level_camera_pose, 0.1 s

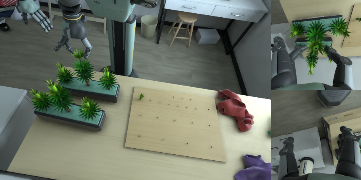R -513 553 771, 0 100 0, 95 0 -32, 126, tips 0 -75 145, 23 74 147, 0 74 147, -23 74 147. L -211 479 494, -6 99 -12, 95 2 -32, 48, tips 0 34 145, 23 -93 137, 0 -31 146, -23 -92 138. Base. Camera 805, 7 84 55, 100 -8 0
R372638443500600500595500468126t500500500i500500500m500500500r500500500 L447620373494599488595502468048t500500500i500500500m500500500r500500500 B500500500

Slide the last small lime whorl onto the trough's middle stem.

L447621373494599489595502468033t500498500i500497497m500503499r500496496
